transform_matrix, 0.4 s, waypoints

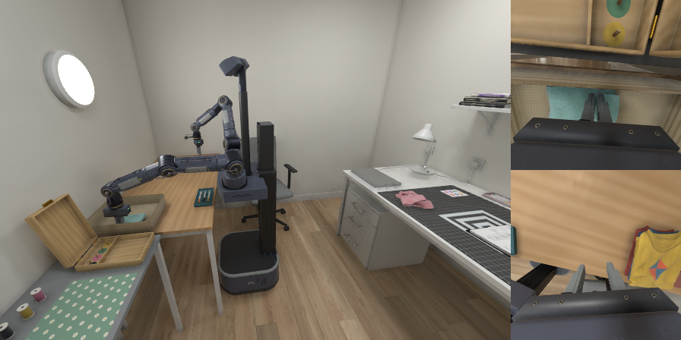R 345 -411 983, 0 0 -100, 34 -94 0, 40. L 693 294 813, 5 0 -100, 100 0 5, 5. Base. Camera 61 1265 1490, -11 -92 -39, -99 13 -3
right matrix: 0.940 0.341 0.001 0.345 0.341 -0.940 0.003 -0.411 0.002 -0.002 -1.000 0.983; gripper: 0.040
left matrix: -0.003 0.999 0.054 0.693 1.000 0.003 0.003 0.294 0.003 0.054 -0.999 0.813; gripper: 0.005
base: 0.000 0.000 0.000

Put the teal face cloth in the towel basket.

left matrix: 0.000 0.999 0.050 0.693 1.000 0.000 -0.002 0.294 -0.002 0.050 -0.999 0.823; gripper: 0.007
